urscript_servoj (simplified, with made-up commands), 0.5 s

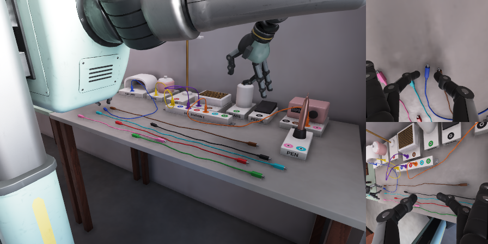R joints 124 80 -111 126 -62 16 -124, 482 -269 1022, 30 46 -84, 1 -88 -48, 40, tips 0 -30 145, 23 102 129, 0 28 147, -23 103 129. L joints 106 66 -124 106 -70 1 -73, 461 409 824, -1 1 -100, 93 -36 -1, 28, tips 0 24 145, 23 -102 129, 0 -22 147, -23 -102 129. Torso joints 690. Base. Camera -255 -529 1180, 77 50 -39, 54 -84 -1
right: servoj([2.1579, 1.3975, -1.9440, 2.1972, -1.0887, 0.2807, -2.1616])
right: rq_move(174)
right: set_thumb([0.000, -0.030, 0.145])
right: set_index([0.023, 0.102, 0.129])
right: set_middle([0.000, 0.028, 0.147])
right: set_ring([-0.023, 0.103, 0.129])
left: servoj([1.8522, 1.1532, -2.1672, 1.8520, -1.2246, 0.0142, -1.2712])
left: rq_move(198)
left: set_thumb([0.000, 0.024, 0.145])
left: set_index([0.023, -0.102, 0.129])
left: set_middle([0.000, -0.022, 0.147])
left: set_ring([-0.023, -0.102, 0.129])
set_torso([0.690])
set_base([0.000, 0.000, 0.0000])

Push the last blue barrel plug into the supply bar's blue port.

right: set_thumb([0.000, -0.031, 0.145])
right: set_index([0.023, 0.102, 0.130])
right: set_ring([-0.023, 0.103, 0.128])
left: servoj([1.8476, 1.1523, -2.1673, 1.8466, -1.2181, 0.0143, -1.2751])
left: set_index([0.023, -0.103, 0.129])
left: set_ring([-0.023, -0.102, 0.130])
